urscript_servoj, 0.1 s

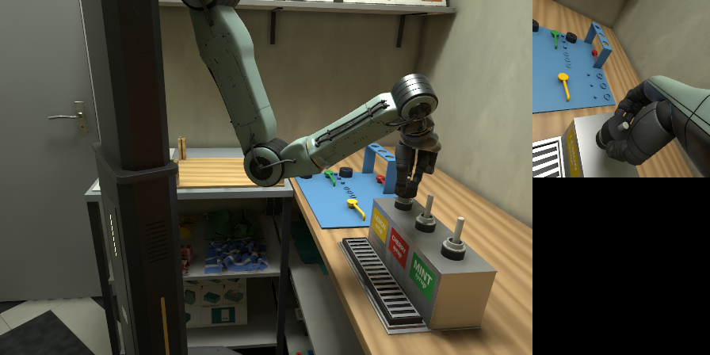R joints 57 16 112 41 -110 -55, 441 -310 199, 4 1 -100, 95 32 4, 44, tips 20 24 149, 31 87 150, 8 87 150, -13 52 68. Torso joints 771. Base. Camera -309 -800 533, 53 77 -37, 83 -56 3
servoj([0.9935, 0.2784, 1.9476, 0.7145, -1.9208, -0.9575])
rq_move(158)
set_thumb([0.020, 0.024, 0.149])
set_index([0.031, 0.087, 0.150])
set_middle([0.008, 0.087, 0.150])
set_ring([-0.013, 0.052, 0.068])
set_torso([0.771])
set_base([0.000, 0.000, 0.0000])

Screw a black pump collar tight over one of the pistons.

servoj([0.9949, 0.2914, 1.8849, 0.7403, -1.9405, -1.0616])
rq_move(191)
set_thumb([0.021, 0.043, 0.145])
set_index([0.029, 0.078, 0.149])
set_middle([0.008, 0.078, 0.147])
